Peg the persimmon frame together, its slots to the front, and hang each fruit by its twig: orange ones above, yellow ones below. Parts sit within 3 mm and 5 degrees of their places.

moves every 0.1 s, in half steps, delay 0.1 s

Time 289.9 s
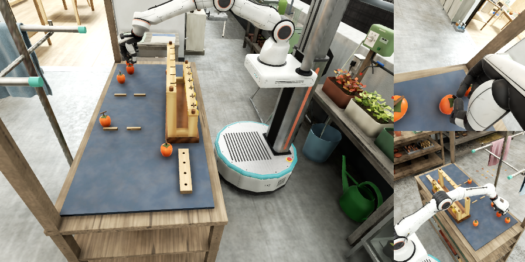C540 R412649579499600500431500572000t525555655i527577657m509562605r486557594l470555584e539556565

Rt500504500
Rt500500499i500499499
Rt500502498i500497497m500500499r500500498l501500499
Rt501503497i501496497m500500496r500500496l501501497
Ri501496498m500499495r500500496l501501496
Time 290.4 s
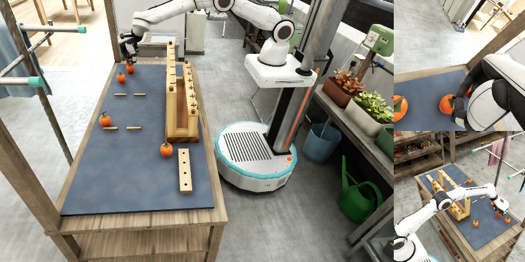C540 R412649579499600500431500572000t524555655i526576657m509562604r486557592l470555583e539556565

Rt501505498i501495498m500500495r500500496l501501496
Rm500500495r500500496l501501496
Rt501506497i501494497m500500496r500500496
R503490501m500500496r500501496l500501497
R503480501m500500496r500501496l500501497
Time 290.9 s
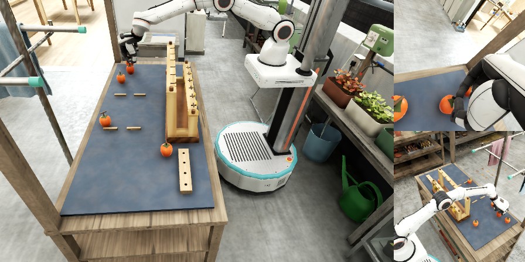C540 R412648579499600500431500572000t525555655i527575657m509562596r486557586l470557577e539556565

R501472502
R501472502m500500496r499501496l500501497
R502470499
R502472499m500501497r499501498l500501498
R503482501m500502498r500502498
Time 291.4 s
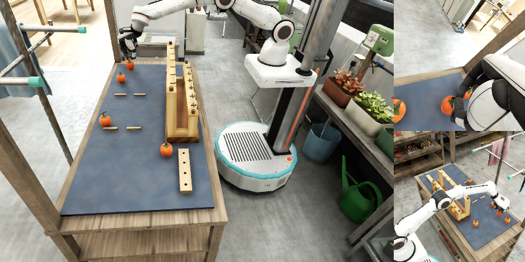C540 R412641579499600500431500572000t525555655i527575657m509562591r486558581l469559573e540553565

hold
hold
Rm500500499r499502499
R504496500
R519486494502494499500
R539476487505488497500
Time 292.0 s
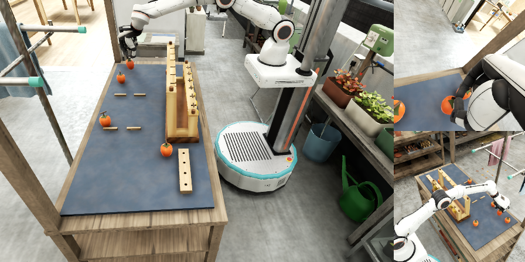C540 R413641579500600500431500572000t525555655i527575657m509564589r485561579l469559573e541551565

R561462482508482498500
R579454478510478497500
R591448474510478497500
R594450472510480497500
R594452472509482500500
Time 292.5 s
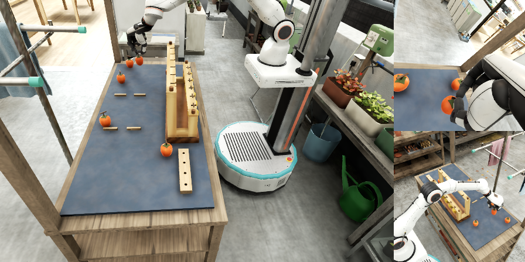C540 R432630574500600508419495558000t525555655i527575657m509564589r485561579l469559573e559526564

R597452473507486501500
R597452473504490500500
R595456476499492498500
R598462482489494497500
R601466487481498495500
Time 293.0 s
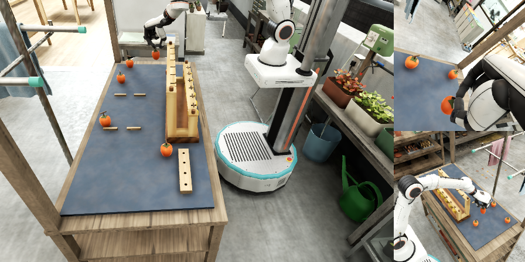C540 R458618567496599512413491548000t525555655i527575657m509564589r485561579l469559573e585508564

R601466484476500490500
R594466479473500490500
R586462465477496492500
R576456448483490494500
R559456425489484497500
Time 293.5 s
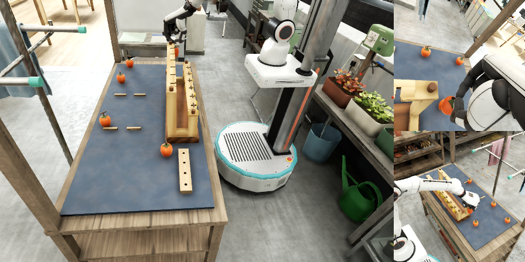C540 R484609558500600492411504545000t525555655i527575657m509564589r485561579l469559573e610501569

R539462411493478499500
R520470401497474499500
R506474398500472500500
R497480394499470503500
R492484397500472504500
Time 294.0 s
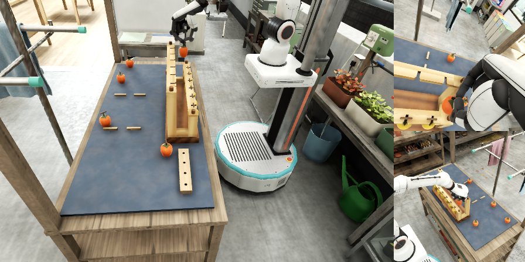C540 R492600533501600490403503524000t525555655i527575657m509564589r485561579l469559573e615500569

R492494413500476504500
R493506435499482503500
R494520462498488501500
R497528483
R498520497
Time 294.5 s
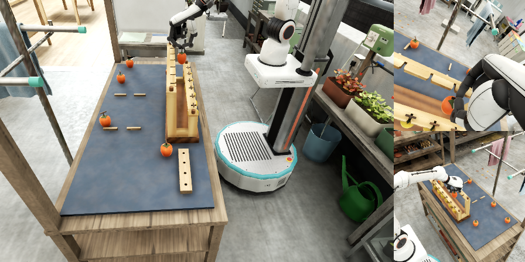C540 R490603515500600492400501507000t525555655i527575657m509564589r485561579l469559573e609501565

R500504500
hold
hold
hold
hold
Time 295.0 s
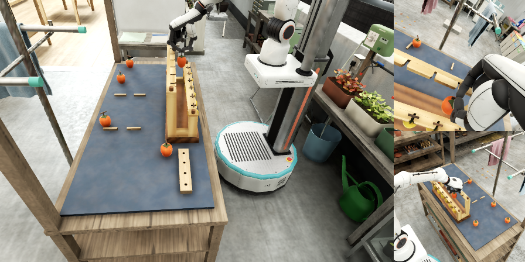C540 R490604515500600491400501507000t525555655i527575657m509564589r485561579l469559573e609501565

R499498503
hold
R499498503
hold
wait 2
R495500503496498500500
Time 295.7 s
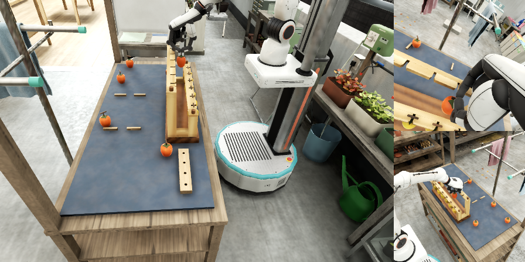C540 R490604515500600491400501507000t525555655i527575657m509564589r485561579l469559573e609501565

R486500503493496499500
R479500503
R477498499498500501500
R477498499
R477498499
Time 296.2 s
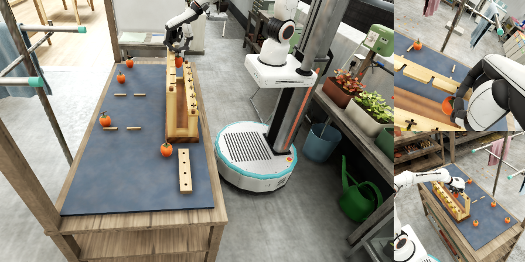C540 R485605515500599488400501506000t525555655i527575657m509564589r485561579l469559573e604502564

R477498499
R479498500
R487500501
R494502501
R498504501
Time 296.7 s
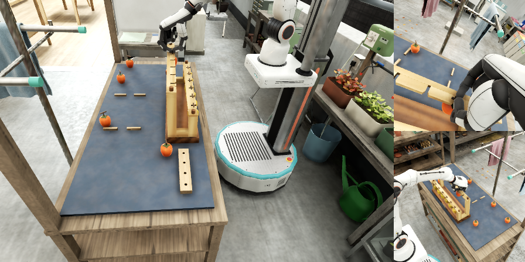C540 R479605514501599488400501506000t525555655i527575657m509564589r485561579l469559573e600503562

R499502503
hold
hold
R503498501
hold
Rt501505498i501496498
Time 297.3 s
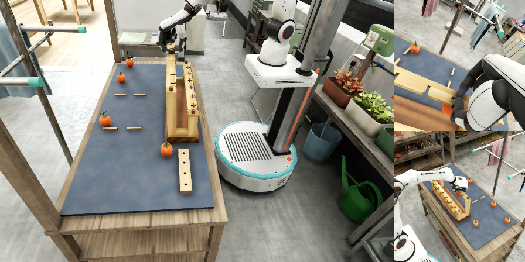C540 R479606514500599488400501506000t525555655i527575657m509564589r485561579l469559573e600503562

Rt500502499i500499499
Rt500499500i500501500l500500501
Rt500498500l500500501
Rt500497500i500502500l501500500
Rt500493500i499508500m500499506r500497504l501498503
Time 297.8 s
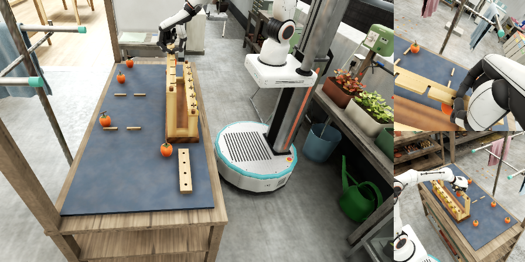C540 R479606514500599488400501506000t525553655i527576657m509564589r485561580l469559573e600503562

Rt500490500i498512500m500499508r501496505l501498504
Rt500493500m500499508r500497510l501496505
Rm499500509r500499507l501498506
Rm499500508r500499505l501499505
Rm500500503r500500503l500501504
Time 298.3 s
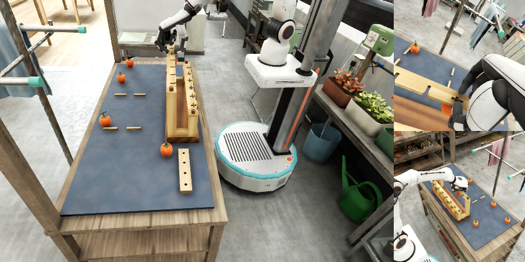C540 R479606514500599488400501506009t524545655i525589657m509562602r486557590l469555581e600503562

Rm500500503r500500503l501500503
R501496502
R500480500r500500502l501500502
R493466495500502500500
R476470482502508499500m500500501
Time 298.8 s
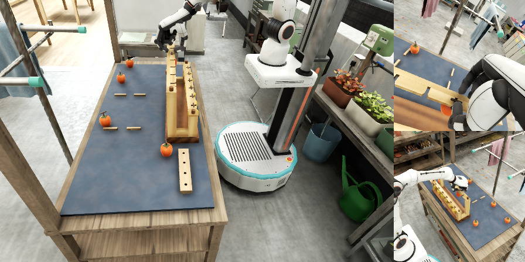C540 R478602514500599488400501506009t524545655i525589657m509562604r486557593l470555585e600503562

R459486464503516498500
R437498446504522500500
R428506437504526500500
R425526437506530499500
R432548442507532501500
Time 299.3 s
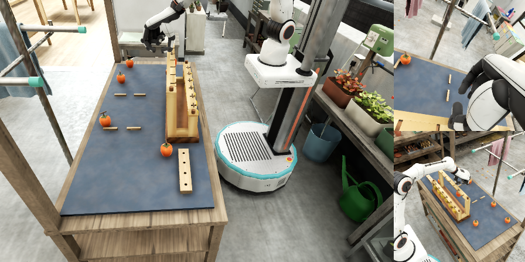C540 R461603499500600492404503528009t525545655i525589657m509562605r486557594l470556585e581512549

R447574454505530502500
R461588467504530502500
R472592479504528502500
R481582483504522502500
R487562489503516501500
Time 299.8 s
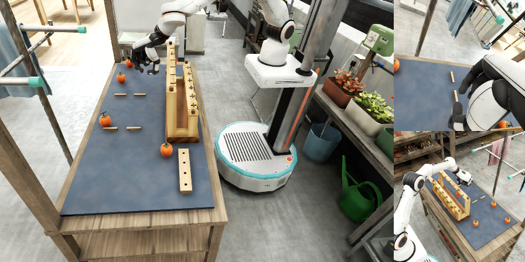C540 R450625490499600497415501553009t525545655i525589657m509562605r486557594l470556585e565531534

R492542493503512501500
R496518498
hold
R502496503
hold
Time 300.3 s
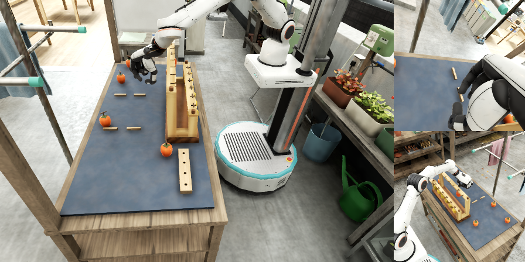C540 R449631489499600498418500557009t525545655i525589657m509562605r486557594l470556585e562536531

hold
hold
B503502500
B511509500
B523518500
B533526500
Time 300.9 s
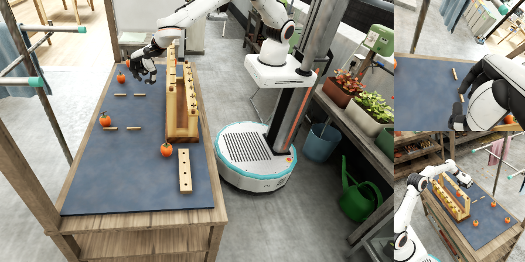C540 R447631487498600498418500557009t525545655i525589657m509562605r486557594l470556585e558536527

B541531500
B544534500
B545535500
B543534499
B538530499
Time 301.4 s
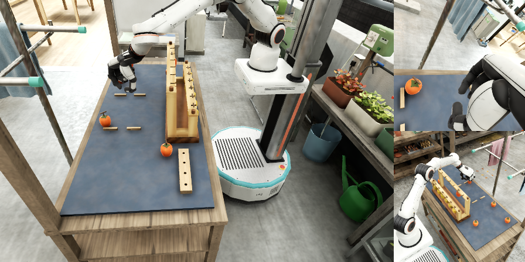C540 R425631466499600498418500557009t525545655i525589657m509562605r486557594l470556585e537536505

B530523500
B519514500
hold
hold
hold
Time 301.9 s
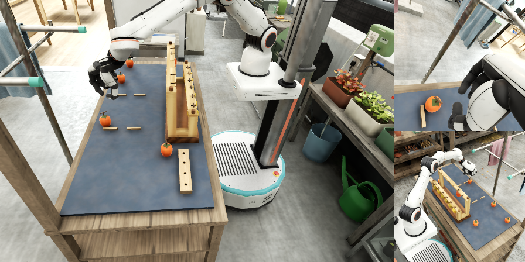C540 R415631456499600498418500557009t525545655i525589657m509562605r486557594l470556585e529536498

hold
hold
hold
hold
hold
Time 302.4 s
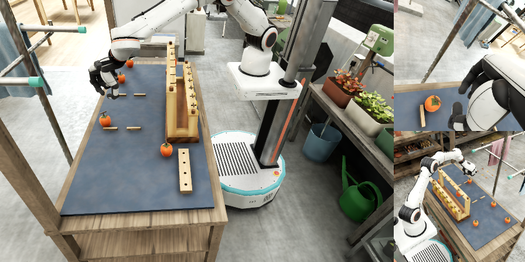C540 R416631456499600498418500557009t525545655i525589657m509562605r486557594l470556585e528536498

R494508494500506500500
R485520486502510499500
R480534481502510499500
R481538483503510501500
R488534491501508502500
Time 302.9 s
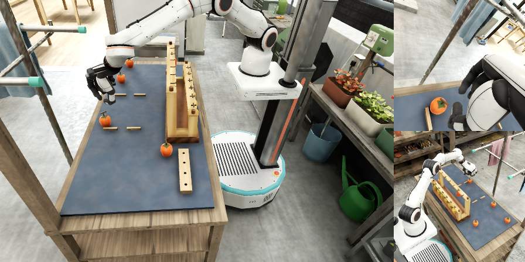C540 R411638452500600500423500563009t525545655i525589657m509562605r486557594l470556585e523548492

R496524498
R501510502
R502502503500500500500
hold
hold
